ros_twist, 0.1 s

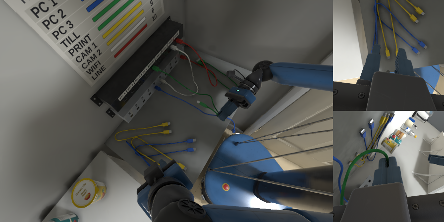R 323 2 915, 22 93 -30, -63 37 68, 4. L 385 287 1056, 46 -15 -87, -31 -95 0, 28. Base. Camera 308 269 1464, 34 -29 -90, -81 -57 -13

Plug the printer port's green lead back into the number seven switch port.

right_twist: {linear: {x: -0.021, y: 0.030, z: 0.021}, angular: {x: 0.70, y: 1.06, z: -0.77}}
right_gripper: {position: 0.000}
left_twist: {linear: {x: 0.000, y: 0.000, z: 0.000}, angular: {x: 0.00, y: 0.00, z: 0.00}}
left_gripper: {position: 0.028}
cmd_vel: {linear: {x: 0.000, y: 0.000}, angular: {z: 0.00}}
